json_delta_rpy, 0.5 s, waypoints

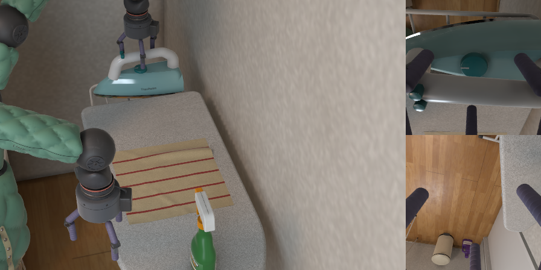R 494 32 1106, 0 0 -100, 0 100 0, 102. L 98 770 977, 0 1 -100, 26 96 1, 95. Camera 1072 -661 2155, -35 67 -65, 88 48 3

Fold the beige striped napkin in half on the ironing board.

{"right": {"position": {"x": 0.0, "y": 0.0, "z": 0.1}, "rotation": {"roll": 0.1, "pitch": -0.1, "yaw": 0.0}}, "left": {"position": {"x": 25.9, "y": -42.0, "z": 52.7}, "rotation": {"roll": -0.3, "pitch": -0.3, "yaw": 7.1}, "grip": 0.87}}
